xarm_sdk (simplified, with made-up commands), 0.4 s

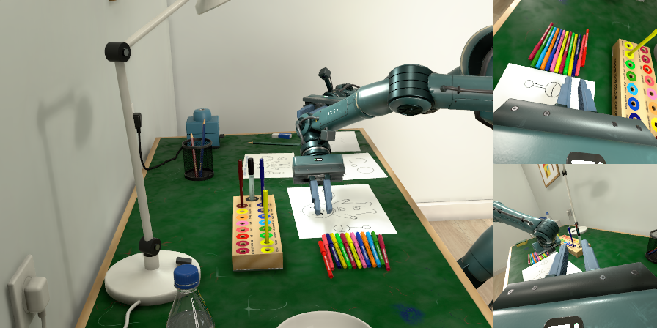R 539 -164 178, 54 84 0, 84 -54 -1, 26. L 524 150 53, -6 76 -65, 100 8 0, 14. Base. Camera 624 1404 594, 5 -94 -33, -100 -3 -4
right.set_servo_cartesian([539.3, -164.4, 178.0, -90.7, -89.6, -32.0])
right.set_gripper_position(204)
left.set_servo_cartesian([523.9, 150.0, 52.7, -179.9, -49.6, 94.3])
left.set_gripper_position(107)
base.move(0.0, 0.0, 0.0)

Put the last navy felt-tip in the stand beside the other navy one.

right.set_servo_cartesian([539.3, -164.3, 177.8, -106.7, -89.6, -16.1])
left.set_servo_cartesian([520.7, 175.5, 22.1, -179.9, -49.6, 93.8])
